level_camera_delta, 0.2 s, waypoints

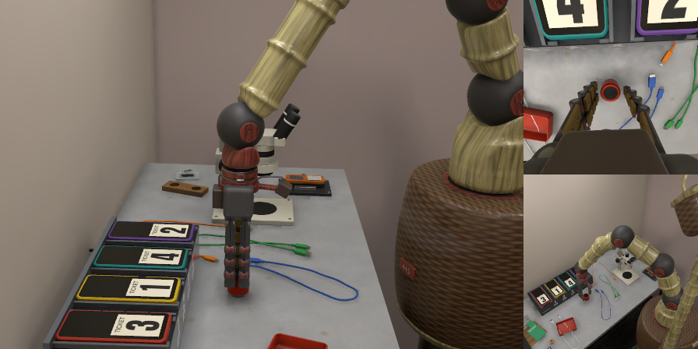R -26 596 1076, 0 100 1, 1 -1 100, 54. Camera 651, 1 35 94, 100 -3 0

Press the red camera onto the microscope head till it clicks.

R500514499500500500500
